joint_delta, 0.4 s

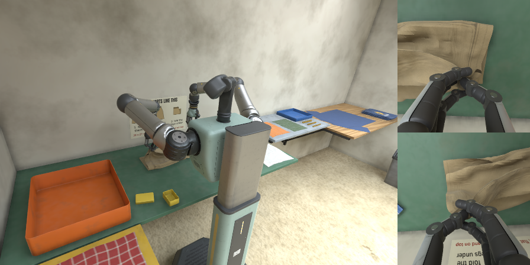R joints 124 22 -126 85 -71 33 59, 600 -179 193, 0 0 -100, 0 100 0, 0, tips 0 0 141, 23 -6 142, 0 15 149, -23 -6 141. L joints 114 24 -123 92 -67 21 64, 575 160 98, 0 1 -100, 2 100 1, 0, tips 0 1 142, 23 6 141, 0 -15 149, -23 5 142. Torso joints 666. Base. Camera -659 634 830, 75 -52 -42, -55 -84 7

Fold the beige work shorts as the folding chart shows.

R450476471446544486487500t500514491i500501500m500477491r500500500 L479495495488512486497500t500485491i500500500m500522491r500501500
